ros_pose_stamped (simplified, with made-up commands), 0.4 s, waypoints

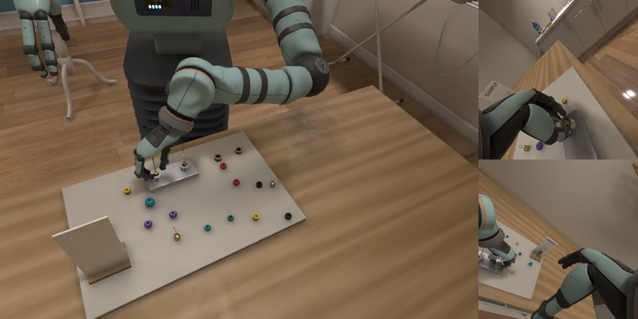R 435 -170 1135, 0 0 -100, 100 0 0, 81, tips 13 -10 103, 18 89 104, 3 90 105. L 492 -51 901, 0 0 -100, -57 82 0, 18, tips 12 -24 105, 20 -55 105, 5 -55 105. Camera 895 31 1401, -63 14 -76, 13 99 8
right_pose: {position: {x: 0.4353, y: -0.1704, z: 1.1346}, orientation: {x: -0.707, y: -0.707, z: 0.001, w: 0.001}}
right_gripper: {position: 0.0806}
right_thumb: {thumb_x: 0.0126, thumb_y: -0.0103, thumb_z: 0.1033}
right_index: {index_x: 0.0178, index_y: 0.0890, index_z: 0.1043}
right_middle: {middle_x: 0.0034, middle_y: 0.0896, middle_z: 0.1053}
left_pose: {position: {x: 0.4923, y: -0.0507, z: 0.9013}, orientation: {x: 0.301, y: -0.954, z: 0.002, w: 0.001}}
left_gripper: {position: 0.0183}
left_thumb: {thumb_x: 0.0123, thumb_y: -0.0239, thumb_z: 0.1046}
left_index: {index_x: 0.0202, index_y: -0.0548, index_z: 0.1055}
left_middle: {middle_x: 0.0052, middle_y: -0.0549, middle_z: 0.1048}

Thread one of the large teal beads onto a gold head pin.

right_pose: {position: {x: 0.4355, y: -0.1705, z: 1.1345}, orientation: {x: -0.707, y: -0.707, z: 0.001, w: 0.001}}
left_pose: {position: {x: 0.5102, y: -0.0547, z: 0.9906}, orientation: {x: 0.350, y: -0.937, z: 0.001, w: 0.001}}
left_gripper: {position: 0.0321}
left_thumb: {thumb_x: 0.0123, thumb_y: -0.0169, thumb_z: 0.1046}
left_index: {index_x: 0.0202, index_y: -0.0618, index_z: 0.1055}
left_middle: {middle_x: 0.0052, middle_y: -0.0619, middle_z: 0.1048}
